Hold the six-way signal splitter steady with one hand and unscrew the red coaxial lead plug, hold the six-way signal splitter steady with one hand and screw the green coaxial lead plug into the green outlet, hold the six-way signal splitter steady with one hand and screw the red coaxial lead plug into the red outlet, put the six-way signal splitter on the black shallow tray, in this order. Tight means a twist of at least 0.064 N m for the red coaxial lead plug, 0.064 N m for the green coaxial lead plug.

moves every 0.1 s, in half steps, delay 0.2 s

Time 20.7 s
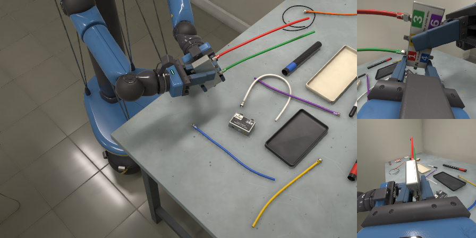C556 R519686417593512535535498406024e423665464 L521699416535498406414540467050e487664541

hold
hold
L497500507
L493500519
L488500529
L486498533
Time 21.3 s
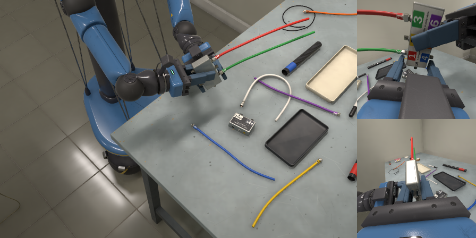C556 R519686417593512535535498406024e423665464 L520699417535498406414540467062e487664541

L489498527
L494500513
L499500503
hold
hold
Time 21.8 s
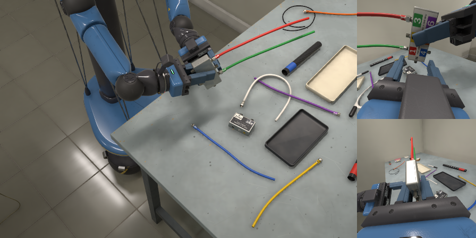C556 R519686417593512535535498406024e423665464 L518699423535498406414540467062e485665549

hold
hold
L499500503
hold
hold
hold
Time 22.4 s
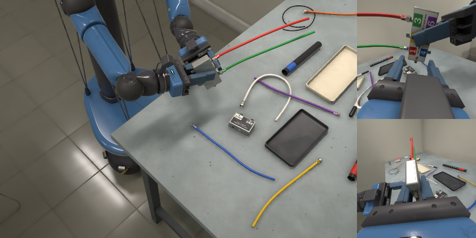C556 R519686417593512535535498406024e423665464 L518699423535498406414540467062e485665548

R519508500497504495500 L498504508507494507460
R538516499492508491500 L497508514514490515460
R539514501492508491500 L495508515515492516460
R527510501494506494500 L497508517513492516500
R521508498495504496500 L494508516513492516500
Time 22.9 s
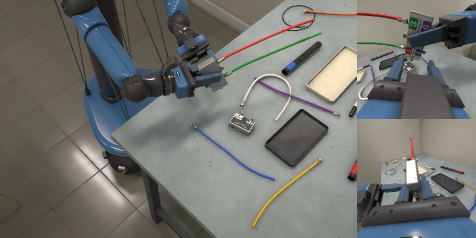C556 R524689417595509531532493405024e424665463 L518701425539507408413536466062e484665551

R521508498497504495500 L495510515514492515472
R514504500497504495500 L497510517515492516500
L496510519518490520500
R501498502 L493512522519490521500
L493514522520490523500
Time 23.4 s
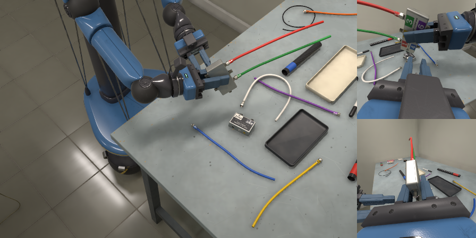C556 R529691417596507527527488405024e426664462 L517703430544526414411527463019e484665556

R500498500 L495514525522490533500
L494514528523494542500
L497508524516500547500
L500498514506506549500
L507488503493512548500
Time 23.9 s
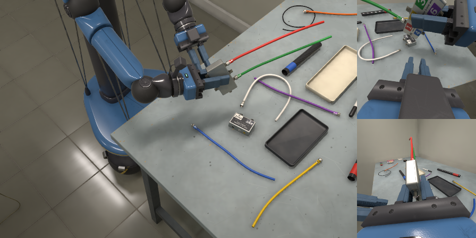C556 R529691417596507527527488405024e426664462 L515707436537555425409507460019e483665559

L510480493483514543500
L513474487474516536500
L516472485470518531500
L518468481467518529500
L518466481464520529500
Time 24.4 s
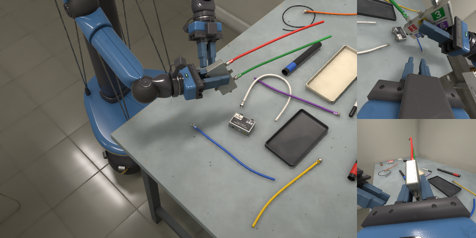C556 R529691417596507527527488405024e426664462 L518703436503553415410465474019e483665559

L521466481464520529500
L523464480462520530500
L521462481461520528500
L522460483461520528500
L523462485464518529500
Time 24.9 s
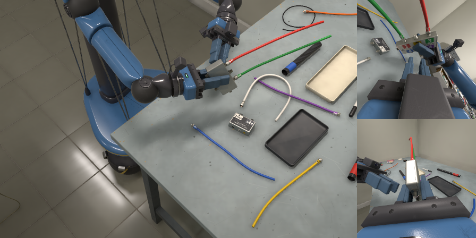C556 R529691417596507527527488405024e426664462 L524694430476519405422438508019e490665549

L522466486465518528500
L517470486471516521500
L516472487478512517500
L508474480486508512500
L501474468492504505500
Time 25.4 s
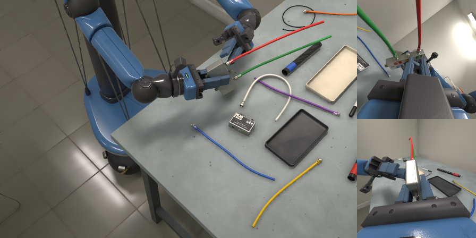C556 R529691417596507527527488405024e426664462 L530684426460481410442429541019e505659533

L497482473
L498492489
hold
hold
hold
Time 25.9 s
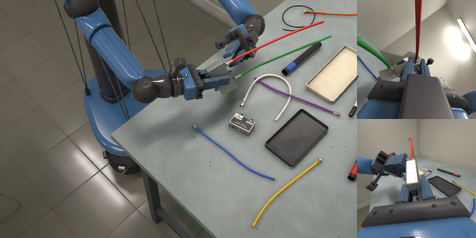C556 R529691417596507527527488405024e426664462 L530680421459474413447429546019e510655525

hold
hold
R500496500
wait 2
R498498501 L499496491501500502500
L499492484
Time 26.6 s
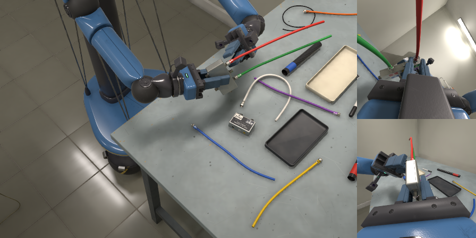C556 R529691417596507527527488405024e426664462 L530680421459474413446429546019e510655526

L500490481
L498490482500502500500
L500490486
L499492491
L499496496
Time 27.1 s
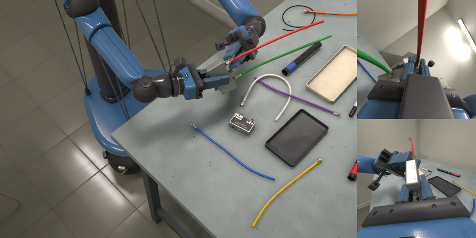C556 R529691417596507527527488405024e426664462 L530678417458474413447429546019e511653523

hold
hold
L498498501
hold
hold
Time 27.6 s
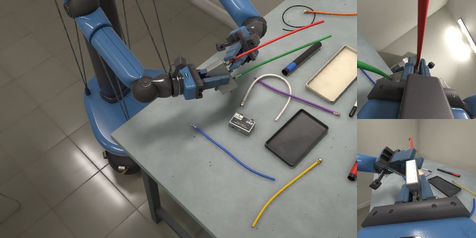C556 R529691417596507527527488405024e426664462 L530677416458474413447429546019e512653521

L500500500500500500481
hold
hold
hold
hold
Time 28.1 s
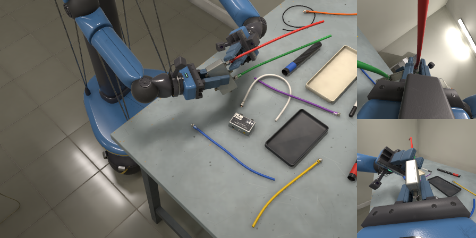C556 R529691417596507527527488405024e426664462 L530677416458474413447429546015e512653521

hold
L500500500503498501500
L500500500515492505500
L498500501528486510500
L498498501535482513500
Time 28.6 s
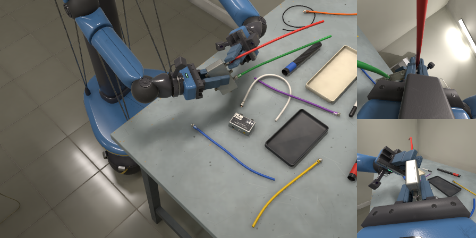C556 R529691417596507527527488405024e426664462 L530677415459476412448427544010e511653522

L498500501539480515500
L500502500542478516500
L501502497544478516500
L501502497544478516500
L502502499543478517500
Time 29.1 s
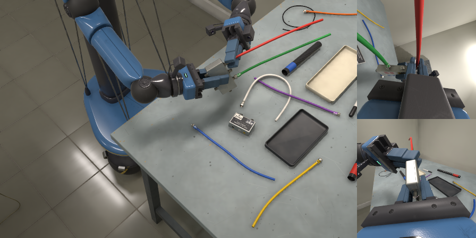C556 R529690417596506527528488405024e426664462 L531678415478508403453412504010e499661536

L500502500544478519500
L500502500545476518500
L500504500550474517500
L500506500560470523500
L503508501571464528500
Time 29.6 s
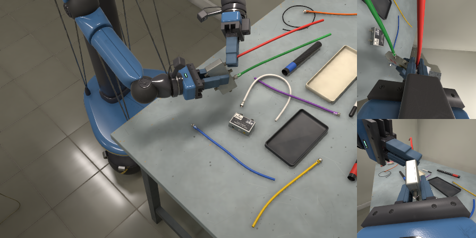C556 R529690417596505527527488405024e426664462 L531679415496548412471415455010e495662537

L502510503579460529500
L502510506585456530500
L499506510577460526500
L496502512559468521500
L497498509534480511500
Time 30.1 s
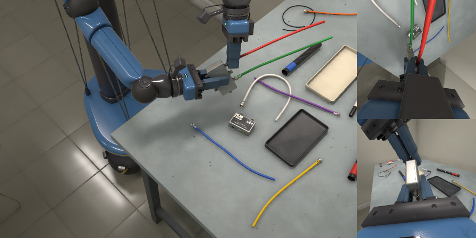C556 R529691416596506526526489404024e425664462 L532682417501594466514466407010e502651512

L497498507512494504500
hold
hold
hold
hold
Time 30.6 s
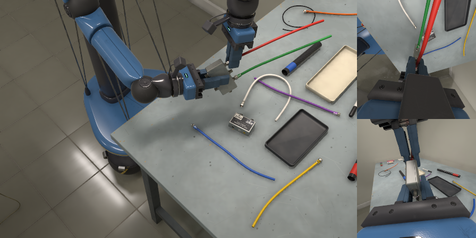C556 R529691417596506527527488405024e426664462 L532682419497599486527488405010e506641500

hold
L498500501500500500511
L498498501
hold
hold
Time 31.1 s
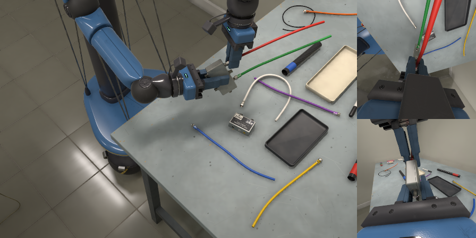C556 R529691417596506527527488405024e425664462 L532682419497599486527488405010e506641500

L500500500497502499500
R500498500 L501500497478512493500
L502500496457522485500
L501500494435534478500
L500494493419542472500
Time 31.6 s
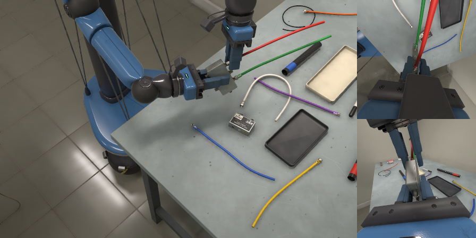C556 R529691417596507527527488405024e426664462 L532682418499597475520476405021e505644503

L498492494416542471500
L497490492420538473500
L498490494430534477500
L499492496442528481500
L499496496450522483500
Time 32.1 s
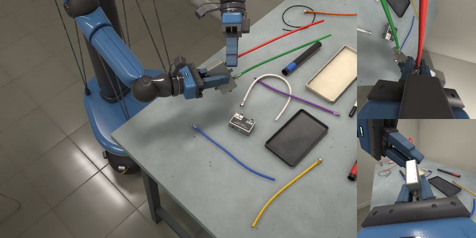C556 R529690417596507527527488405024e426664462 L531681416497556417477419446021e497661532

L499496498453522483500
L498494501454524485500
L498492501454524485500
L497492499453522483500
L497492499451522484500
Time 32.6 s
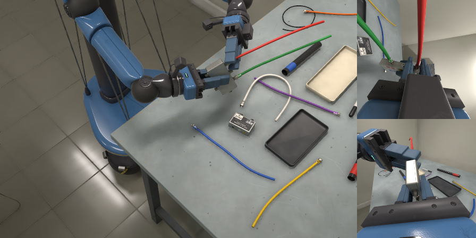C556 R529691417596507527527488405024e426664462 L531679415481515403456410495021e496662538

L498492501454522485500
L497490502460520486500
L497492502465518487500
L497494502478510493500
L498496501
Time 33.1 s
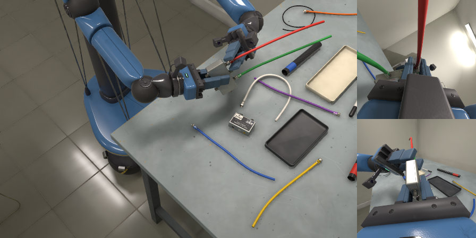C556 R529691417596507527527488405024e426664462 L530677415460476412448426543021e510654523

hold
hold
hold
hold
hold
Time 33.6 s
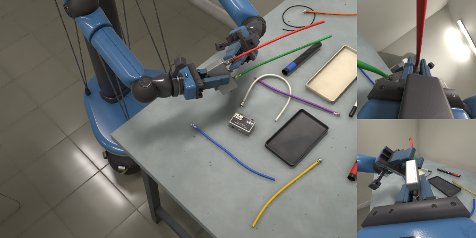C556 R529691417596507527527488405024e426664462 L530677416459474413448428546021e511653522

hold
L498500501499500498500
hold
L500498500500500500479
hold
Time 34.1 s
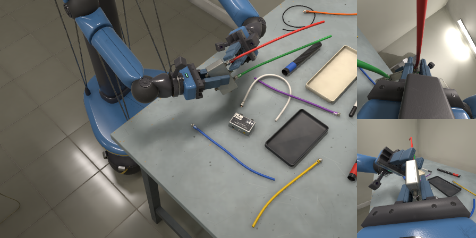C556 R529691417596507527527488405024e426664462 L530677416459474413447429546021e512653522

hold
hold
hold
hold
hold
hold
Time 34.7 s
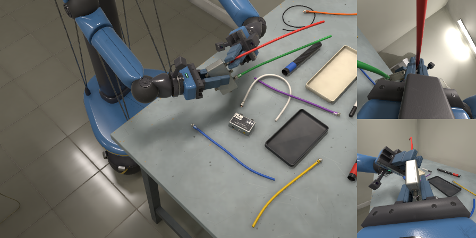C556 R529691417596507527527488405024e426664462 L530677415459474413447429546010e512653522

L498500501508496502500
L498500501522490507500
L498500501531486511500
L498500501538482514500
L498500501542480516500
L500502500543478517500
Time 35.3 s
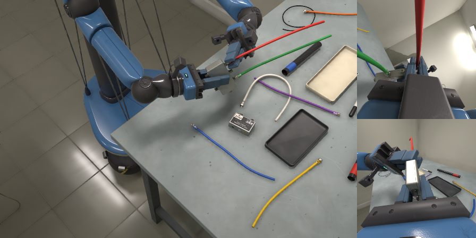C556 R529690417596506527527488405024e426664462 L530677415468489406449419527010e505658530

L500502500544478516500
L502502499544478516500
L502502499544478516500
L500502500545478518500
L500502500545476518500
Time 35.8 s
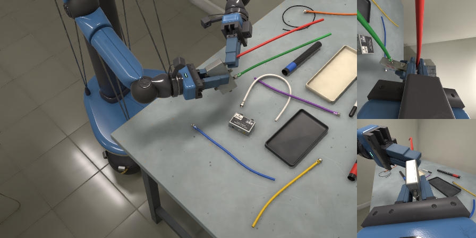C556 R529690417596505527527488405024e426664462 L531679415488527405460411479010e496662539

L500504500555472521500
L501506502567466525500
L502508503575462527500
L501510504582458530500
L500508507582456530500
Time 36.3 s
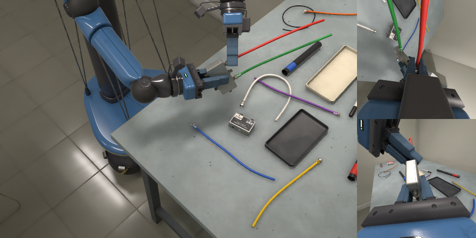C556 R529690417596505526526488404024e425664462 L532681416502573432490432427010e497659529

L498502511569464524500
L496500512547474517500
L497498509522488507500
hold
L498498504501500502500
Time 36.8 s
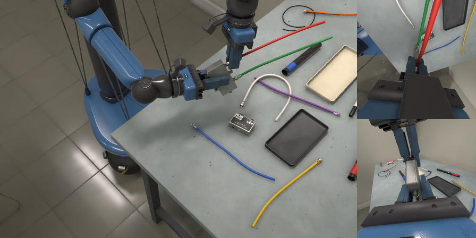C556 R529691416596506526527488404024e426664462 L532682418497599486527487404010e506642501

hold
hold
hold
hold
L498498501500500500511
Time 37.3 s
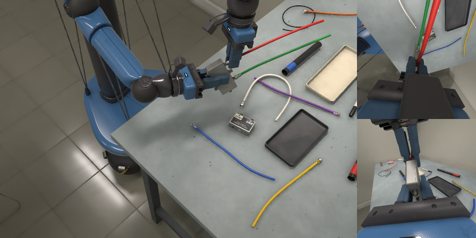C556 R529691417596506527527488405024e426664462 L532682419496599486527488405010e506641500

hold
hold
hold
hold
hold
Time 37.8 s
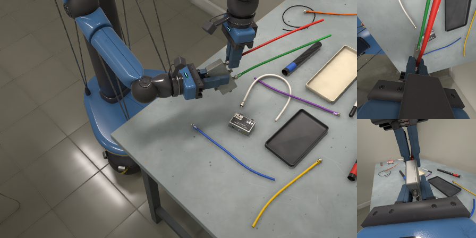C556 R529691417596507527527488405024e426664462 L532682419496599486527488405017e506641500

hold
L500500500487508494500
L501500497466518489500
L501500494442528481500
L502496492423540474500
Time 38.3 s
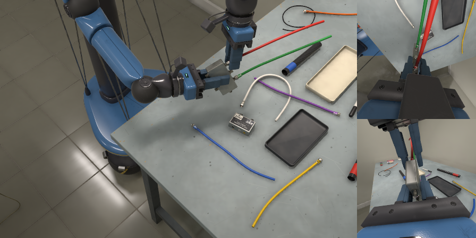C556 R529691417596507527527488405024e426664462 L532682418498598479522480405021e505642501

L497492492416544471500
L497490492420540473500
L498492494427536476500
L499492496438528479500
L499494496447524482500
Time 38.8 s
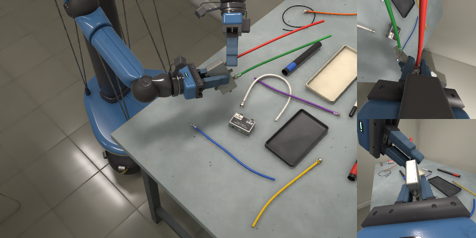C556 R529690417596507527527488405024e426664462 L531681416498561421480422441021e497660530

L498494497451524484500
L500496500451522484500
L498494501453522483500
L497492499453524483500
L497492499453524483500
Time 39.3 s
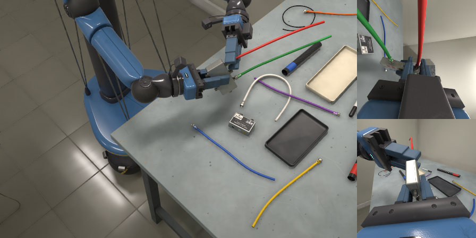C556 R529691417596507527527488405024e426664462 L531680415483518403457410491021e496662539

L497490499454522485500
L497490502457520485500
L497492502461520485500
L497494502473514489500
L498496501
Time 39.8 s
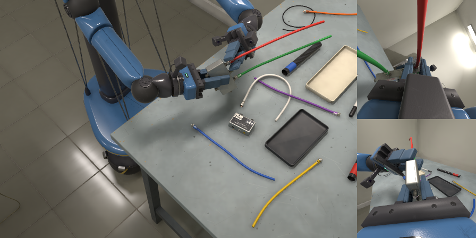C556 R529691417596507527527488405024e426664462 L530678415463481409448423538021e506657528

hold
L498498501500500500500
hold
L498500501
hold
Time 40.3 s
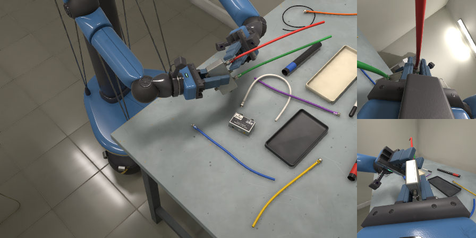C556 R529691417596507527527488405024e426664462 L530677416458474413447429546021e512653522

hold
L500500500500500500479
hold
hold
hold
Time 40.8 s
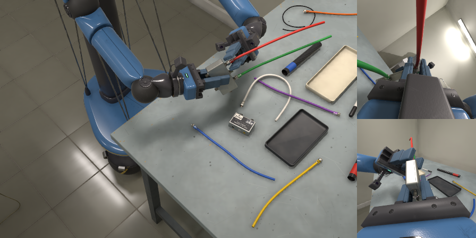C556 R529691417596507527527488405024e426664462 L530677416458474413447429546012e512653522

L500500500503500501500
L500500500515494505500
L498500501528486510500
L497498502534482511500
L498498501538480514500
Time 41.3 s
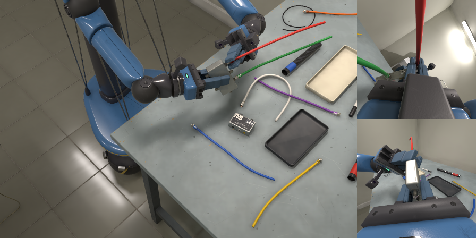C556 R529691417596507527527488405024e426664462 L531677415462481409448424538010e509655525

L499500498543478517500
L501502497543478517500
L502502499543478517500
L502502499544478516500
L500502500544478516500
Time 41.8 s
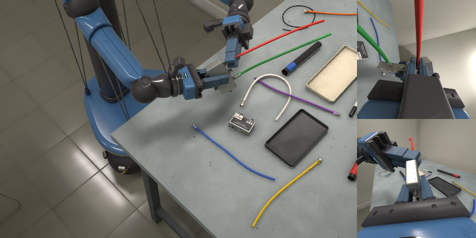C556 R529690417596506527527488405024e426664462 L531678415483515403456411494010e497662538

L500502500545478518500
L499504498549476520500
L500506500560470523500
L501508502570464526500
L502510503579458529500
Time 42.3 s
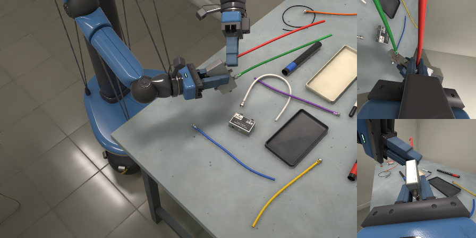C556 R529690417596505526527488404024e425664462 L532680416498557418477420445010e496662535

L502510506586456532500
L499504510575460527500
L496502512559468521500
L497500509535482513500
L497498507512494504500
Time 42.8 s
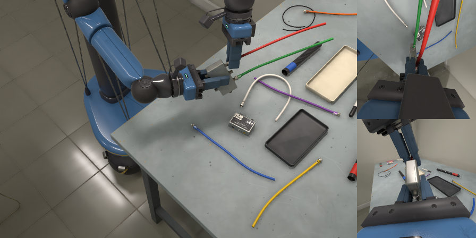C556 R529691416596506526527489404024e426664462 L532682418499597477521477405010e504647506

hold
hold
hold
hold
hold
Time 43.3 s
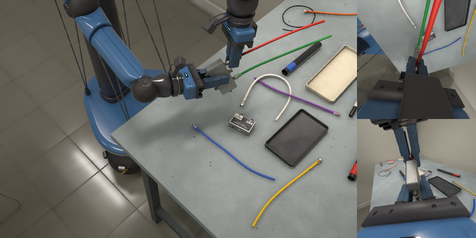C556 R529691417596506527527488405024e426664462 L532682419497599486527487405010e506641500

L498498501501500502511
L498498501
hold
hold
L500500500493504497500
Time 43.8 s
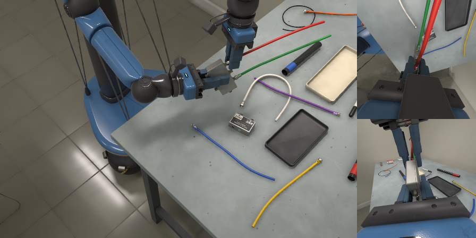C556 R529691417596507527527488405024e426664462 L532682419496599487527488405021e506641500

L501500497475514490500
L501500494453524483500
L501498494430536477500
L500494493416542471500
L498490494418540470500
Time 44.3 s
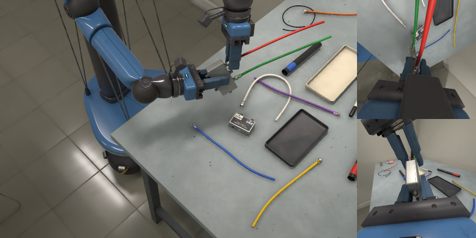C556 R529691417596507527527488405024e426664462 L532682417501592461512462408021e503648508

L498490494423538474500
L498492494432534477500
L501494494445526481500
L501494497451522484500
L497494499451522484500
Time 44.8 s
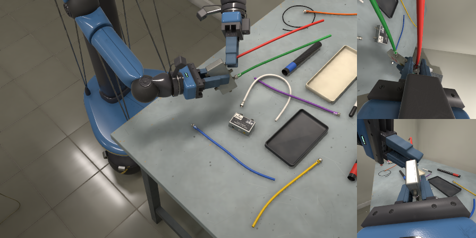C556 R529691417596507527527488405024e426664462 L531680416494546411470414458021e496662536

L497494499453524483500
L500492500453524483500
L498492501453524483500
L496492501453522483500
L497490499457520485500
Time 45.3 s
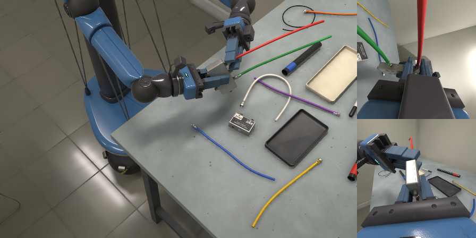C556 R529691417596507527527488405024e426664462 L531679415476505403453412507021e498662537

L497492502460520486500
L498492504466516489500
L499494503481508493500
L498498501
hold
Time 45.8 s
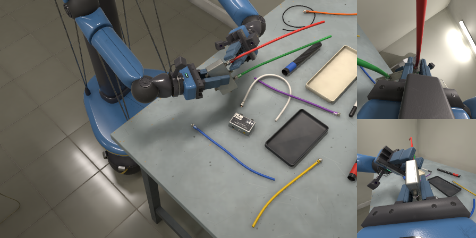C556 R529691417596507527527488405024e426664462 L531677416459474412448428546021e510654523

hold
hold
hold
hold
hold
